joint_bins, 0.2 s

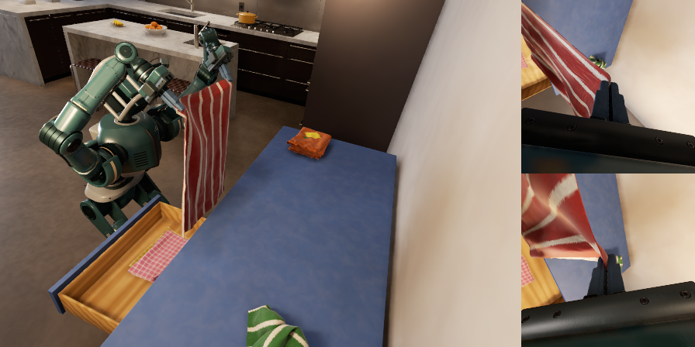R joints 154 36 -88 83 -76 98 -41, 408 -168 1352, 76 9 -64, 65 0 76, 2. L joints 150 46 -87 85 -62 84 131, 410 169 1350, 67 -46 -57, 65 0 76, 2. Torso joints 272. Base. Camera 938 -928 1761, -25 78 -57, 93 37 10

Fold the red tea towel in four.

128 128 128 128 128 128 128 1 128 128 128 128 128 128 128 0 128 128 128 128
